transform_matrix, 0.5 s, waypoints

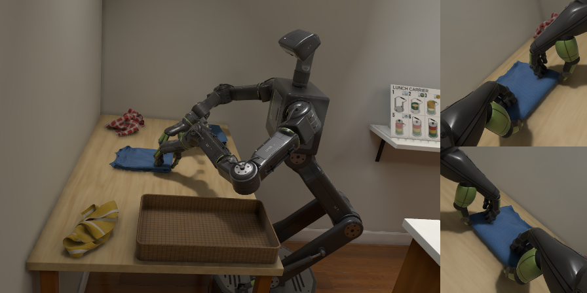R 512 -53 33, 10 16 -98, 93 33 15, 35, tips 15 22 124, 21 72 126, 4 71 125, -13 72 122, -27 74 109. L 516 75 33, 11 -15 -98, -94 31 -15, 34, tips 15 -23 124, 21 -72 125, 4 -71 125, -12 -72 121, -28 -74 109. Base. Camera 463 1522 722, -10 -92 -38, -99 5 13
right matrix: -0.346 0.933 0.102 0.512 0.931 0.328 0.160 -0.053 0.116 0.150 -0.982 0.033; gripper: 0.035; thumb: 0.015 0.022 0.124; index: 0.021 0.072 0.126; middle: 0.004 0.071 0.125; ring: -0.013 0.072 0.122; little: -0.027 0.074 0.109
left matrix: -0.331 -0.937 0.110 0.516 -0.937 0.313 -0.154 0.075 0.110 -0.154 -0.982 0.033; gripper: 0.034; thumb: 0.015 -0.023 0.124; index: 0.021 -0.072 0.125; middle: 0.004 -0.071 0.125; ring: -0.012 -0.072 0.121; little: -0.028 -0.074 0.109
base: 0.000 0.000 0.000

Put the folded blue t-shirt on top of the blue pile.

right matrix: -0.347 0.931 0.109 0.512 0.931 0.328 0.158 -0.053 0.111 0.157 -0.981 0.015; gripper: 0.034; index: 0.021 0.072 0.125; little: -0.027 0.073 0.109
left matrix: -0.331 -0.937 0.112 0.515 -0.937 0.313 -0.155 0.075 0.110 -0.156 -0.982 0.016
